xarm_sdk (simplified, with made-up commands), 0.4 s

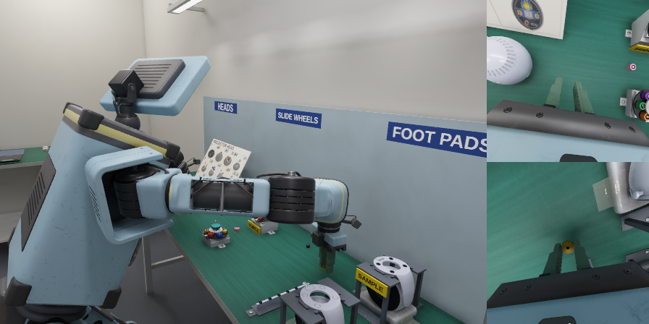R 560 -386 48, 1 -2 -100, -25 -97 2, 23. L 452 247 94, 49 -8 -87, -16 -99 0, 23. Base. Camera -130 -927 578, 56 79 -24, 82 -57 1
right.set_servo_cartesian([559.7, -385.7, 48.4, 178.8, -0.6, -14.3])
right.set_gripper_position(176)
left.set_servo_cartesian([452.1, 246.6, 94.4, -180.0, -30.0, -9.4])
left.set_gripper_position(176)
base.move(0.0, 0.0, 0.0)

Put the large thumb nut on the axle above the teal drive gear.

right.set_servo_cartesian([526.1, -304.0, 81.1, 178.9, -0.2, -14.8])
right.set_gripper_position(2)
left.set_servo_cartesian([451.9, 246.9, 94.5, -180.0, -30.0, -9.4])
